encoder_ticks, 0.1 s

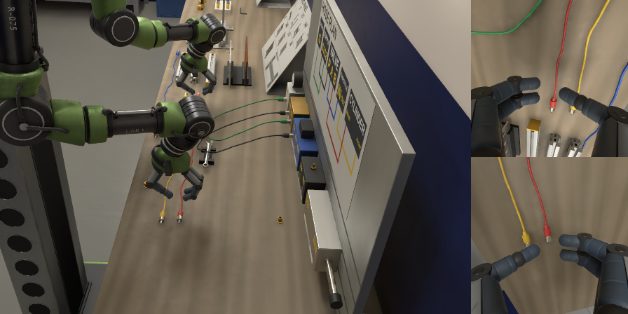R joints -24 -14 98 15 -112 29, 297 -106 63, 14 -1 -99, 99 -6 14, 25, tips 0 -21 130, 12 20 130, -12 21 131. L joints 42 -3 85 -20 -106 -42, 310 457 52, 15 1 -99, -99 -2 -15, 24, tips 0 21 129, 12 -20 131, -12 -20 131. Torso joints 823. Base. Camera 403 -996 826, 3 81 -58, 100 0 5
1777,1885,3158,2218,779,2380,25,0,-21,130,12,20,130,-12,21,131,2523,2018,3013,1816,844,1573,24,0,21,129,12,-20,131,-12,-20,131,823,0,0,2048

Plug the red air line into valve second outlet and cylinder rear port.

1792,1896,3128,2218,780,2362,25,0,-21,130,12,21,130,-12,21,130,2595,2086,2927,1771,870,1507,24,0,21,129,12,-20,131,-12,-20,131,823,0,0,2048
